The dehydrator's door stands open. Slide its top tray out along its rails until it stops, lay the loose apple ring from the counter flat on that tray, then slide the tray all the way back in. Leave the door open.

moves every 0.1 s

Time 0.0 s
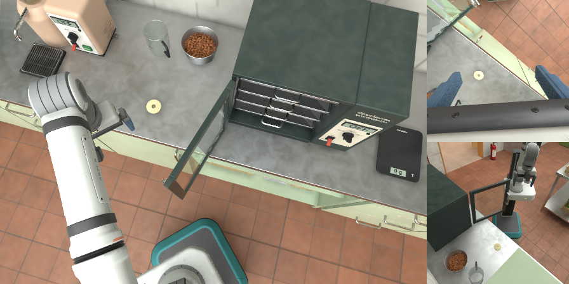C574 R437665298500600499413500451110e468621212

R500500500500500500460
R505500500501502501460
R514500502502506503460
R525500503504510506460
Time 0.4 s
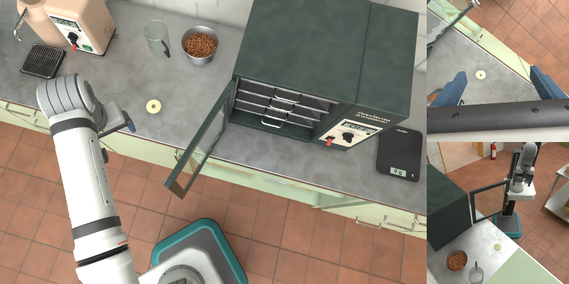C574 R441665299497600501410498456090e469621211

R535501504506514507460
R540501505507516508460
R541501505507517509462
R541501506507517509500
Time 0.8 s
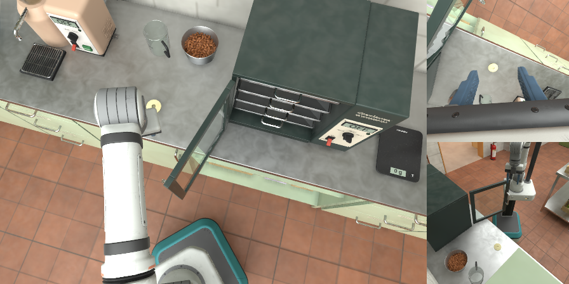C574 R457666301486598512403489477054e473620203

R542501506508517508500
R542500506508517508500
R542500506507517509500
R542500506507517509500
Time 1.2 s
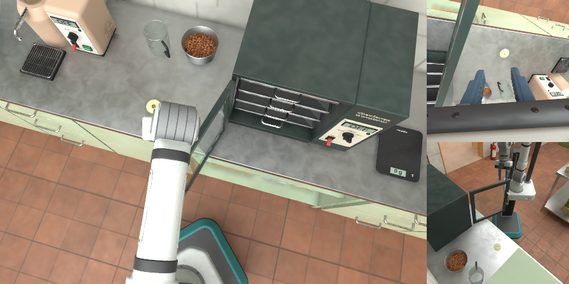C574 R474666303479594527402478499038e474619197

R543501506507517508500
R543501505507517508500
R543501506507518508500
R543501506507518509500
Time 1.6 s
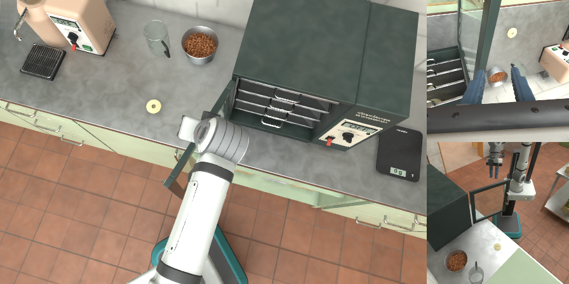C574 R491666305476588542408465520038e473619194

R543500506507517509500
R544500505507517508500
R544501506508517508500
R543501506508517508500
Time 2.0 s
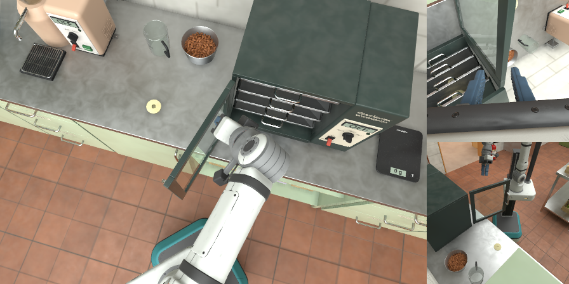C574 R509666308477579557421451536038e474619196

R544501505507517509500
R544501505507518509500
R544501506507518509500
R541502507507517508500
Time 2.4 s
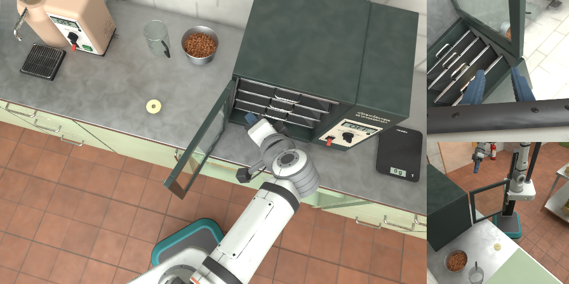C574 R527667310483570569439438548038e477619199

R539505508507517508500
R535510510507517508500
R532513510507518509500
R527517512507518509500
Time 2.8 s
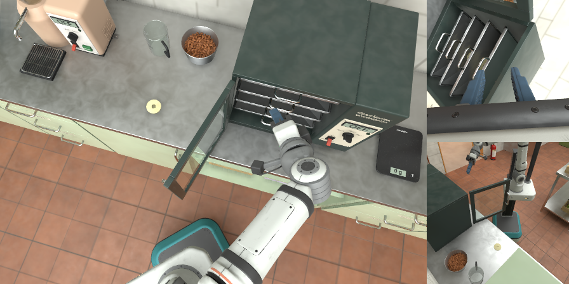C574 R541671314493561579460426554038e481620203

R525519514507517508500
R520524516508517508500
R517527518508517509500
R513531519507517509500
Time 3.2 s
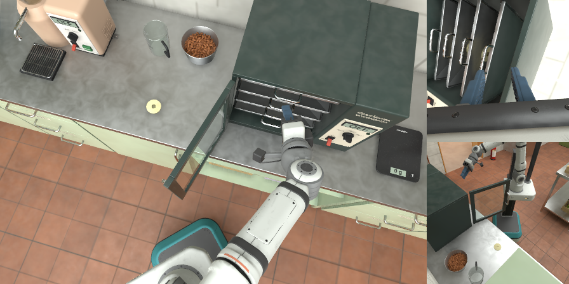C574 R549681321505552585483417552038e485621207

R510533520507517509500
R508535520507517508500
R507535519506517508500
R506530516505514507500
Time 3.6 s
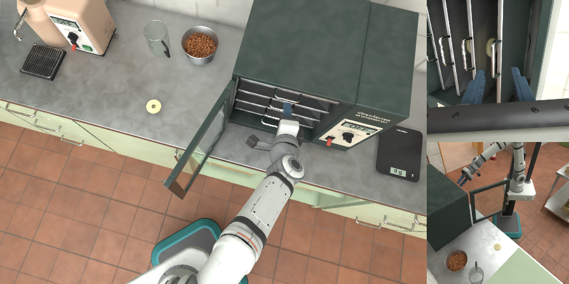C574 R553695329520546587505411546038e490623215

R504522512504510505500
R503512506503506503500
R501504502
hold
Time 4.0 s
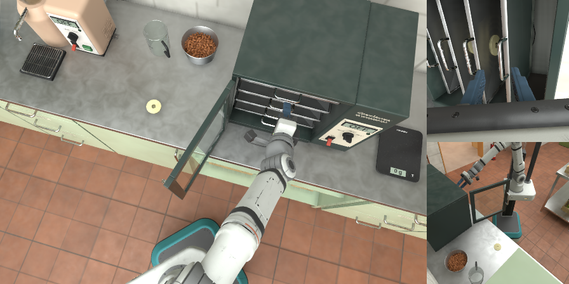C574 R554699332524544587512410542038e492624219

R500499500500500500500
hold
R500500500500500500488
R502501506
R506504515
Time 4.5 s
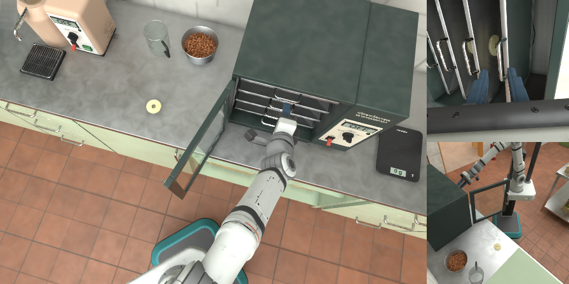C574 R555700333525544587512410542026e493624220

R509508524
R511511528
R509511525
R507509521
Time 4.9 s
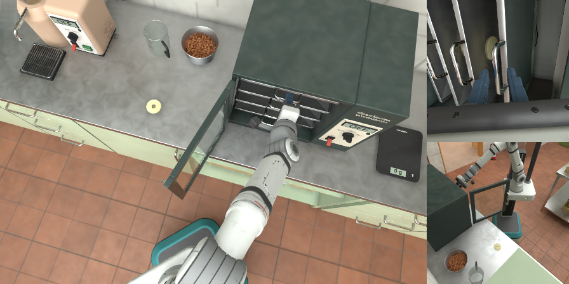C574 R559704344524544586512410542026e498628229

R504506513
hold
R500500501
R500499500500500500474
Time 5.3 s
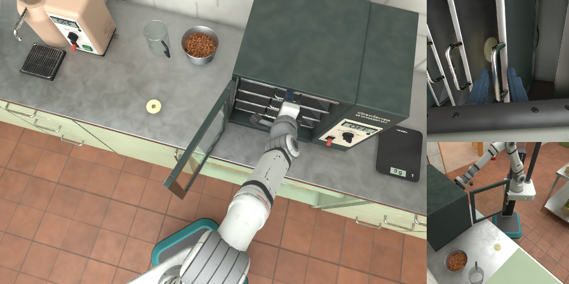C574 R559705346524544587512410542026e500630232

hold
hold
hold
hold
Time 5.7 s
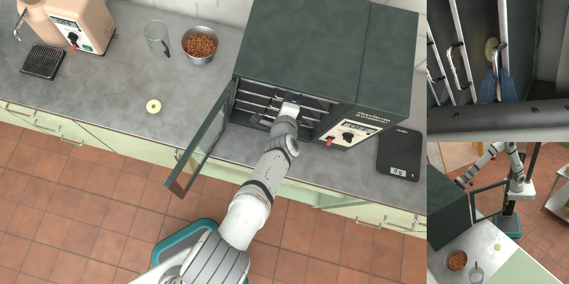C574 R560705346524544586512410543008e500630232

hold
hold
R498498494
R495498484
R492497470
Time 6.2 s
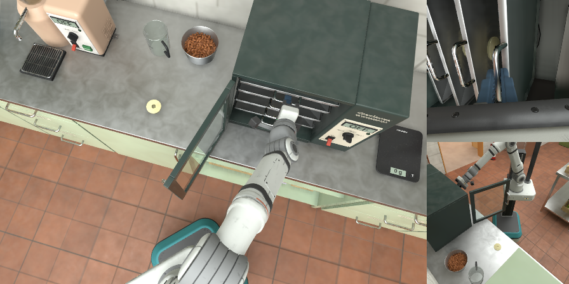C574 R558705342524544586511410543008e499629230

R489497459
R487497453
R486497450
R486497449
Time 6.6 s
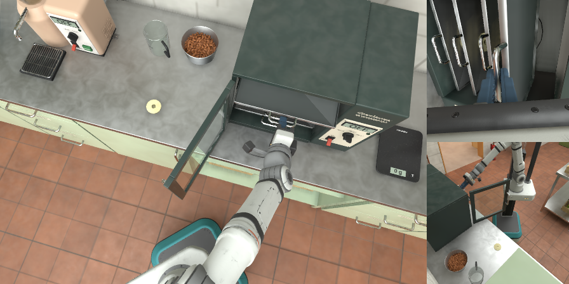C574 R553706323524544586511410542008e492624218

R486497449
R487497451
R488497454
R490497462
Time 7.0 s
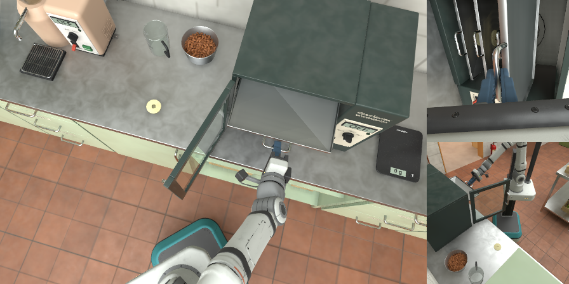C574 R547706304524544587511410543008e484620205

R493497472
R496497482
R498497489500501500520
R499497493
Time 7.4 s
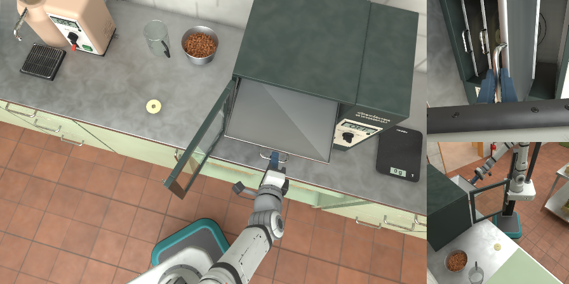C574 R546706298524544586511410543008e479620200

hold
hold
hold
hold
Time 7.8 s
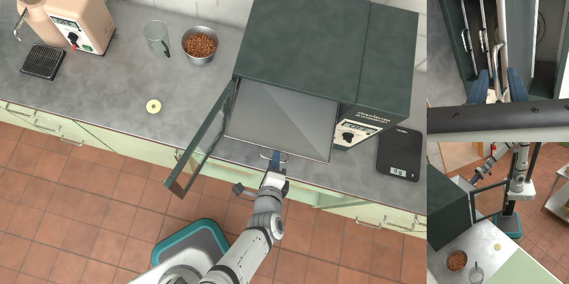C574 R546705297525544586512410542028e478619199

hold
hold
hold
R500499499
R497493490497499498500
